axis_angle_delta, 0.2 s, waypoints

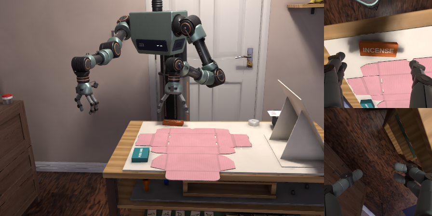R 647 -17 117, 0 0 -100, 0 100 0, 59, tips 0 -39 138, 12 38 138, -12 38 138. L 355 299 88, 15 4 -99, -33 94 -2, 126, tips 0 75 146, 12 -74 146, -12 -74 147. Base. Camera 1571 1120 592, -77 -56 -32, -58 81 -3

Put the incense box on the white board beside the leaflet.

right position: 0.0 0.1 0.0; gripper: 5.9; thumb: 0.0 0.0 0.0; index: 0.0 0.0 0.0; middle: 0.0 0.0 0.0
left position: -0.1 0.1 -0.2; rotation: 0.44 0.16 0.88 1.3; thumb: 0.0 0.1 0.0; index: 0.0 0.0 0.0; middle: 0.0 0.0 0.0
base: 0.0 0.0 0.0
